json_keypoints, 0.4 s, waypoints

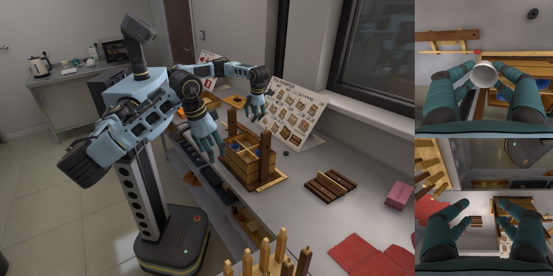R 413 -299 343, 18 15 -97, -67 74 -1, 47, tips 19 -32 131, 19 32 131, -19 32 131, -19 -32 131. L 498 190 201, -9 10 -99, 62 -77 -13, 28, tips 18 22 130, 19 -22 131, -19 -23 131, -19 22 131. Base. Camera 575 -839 753, -25 80 -54, 97 25 -9
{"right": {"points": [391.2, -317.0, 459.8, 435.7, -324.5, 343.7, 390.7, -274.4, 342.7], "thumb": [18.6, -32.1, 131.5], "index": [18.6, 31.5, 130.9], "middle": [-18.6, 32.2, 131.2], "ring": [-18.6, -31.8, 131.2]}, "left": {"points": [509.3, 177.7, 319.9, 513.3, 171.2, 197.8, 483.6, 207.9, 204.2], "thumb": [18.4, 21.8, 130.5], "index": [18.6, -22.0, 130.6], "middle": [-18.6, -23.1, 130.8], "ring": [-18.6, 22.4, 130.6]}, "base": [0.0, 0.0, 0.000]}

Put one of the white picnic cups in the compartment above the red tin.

{"right": {"points": [391.0, -318.2, 459.6, 435.7, -325.7, 343.4, 390.4, -275.3, 342.5], "index": [18.6, 31.8, 130.9], "middle": [-18.6, 32.5, 131.2], "ring": [-18.6, -32.0, 131.2]}, "left": {"points": [491.7, 83.3, 302.8, 492.5, 82.1, 181.7, 471.2, 106.8, 185.8], "thumb": [18.2, 13.6, 128.3], "index": [18.6, -8.2, 126.2], "middle": [-18.6, -9.2, 126.6], "ring": [-18.6, 8.5, 126.2]}}
